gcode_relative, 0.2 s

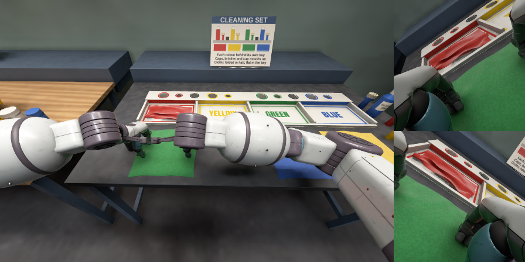R 607 33 24, 1 -1 -100, 100 -2 1, 45, tips 21 26 153, 30 91 155, 6 91 155. L 608 221 23, 0 0 -100, -100 1 0, 46, tips 21 -26 153, 30 -90 154, 6 -93 154. Base. Head 0 46. Camera 241 0 502, 70 0 -72, 0 -100 0

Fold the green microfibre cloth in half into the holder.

T1 G91 G1 X-0.6 Y-1.0 Z0.9 A0.0 B0.0 C0.0 S45.4
T2 G91 G1 X-1.1 Y-0.1 Z1.2 A0.0 B0.0 C0.0 S45.2
